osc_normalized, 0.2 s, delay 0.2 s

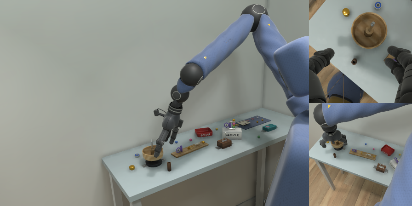R 636 17 962, 32 12 -94, 31 -95 -2, 117, tips 0 -70 177, 15 70 178, -15 69 178. Camera -82 794 1505, 66 -68 -30, -73 -67 -8

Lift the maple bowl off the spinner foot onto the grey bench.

[0.081, -0.025, 0.044, 0.062, -0.185, 0.024, -0.55, 0.000, 0.000, 0.000, 0.000, 0.000, 0.000, 0.000, 0.000, 0.000]
